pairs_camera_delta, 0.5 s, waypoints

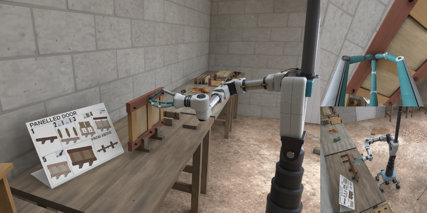R -50 -40 1372, -91 -7 40, 4 96 26, 7, tips 0 -9 198, 10 6 198, -8 5 198. Base. Camera 1439, 0 -96 -28

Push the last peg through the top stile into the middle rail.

position x=+2 y=+0 z=-1 grip=+2 thumb thumb_x=+0 thumb_y=-1 thumb_z=+0 index index_x=+1 index_y=+0 index_z=+0 middle middle_x=-1 middle_y=+0 middle_z=+0 | base forward=+0 left=+0 turn_left=+0.0
